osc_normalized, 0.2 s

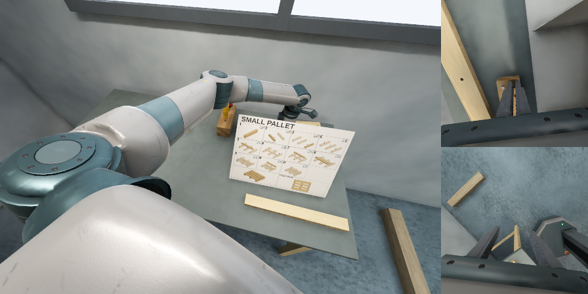R 423 -543 278, 0 0 -100, -91 41 0, 76. L 729 136 52, 0 0 -100, -92 -40 0, 6. Base. Head 37 54. Camera 114 42 729, 47 36 -81, 61 -80 0

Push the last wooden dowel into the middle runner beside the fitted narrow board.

[0.000, 0.000, 0.000, 0.000, 0.000, 0.000, -0.19, 0.000, 0.003, 0.134, 0.000, 0.000, 0.000, 1.00, 0.000, 0.000, 0.000, 0.000, 0.000]
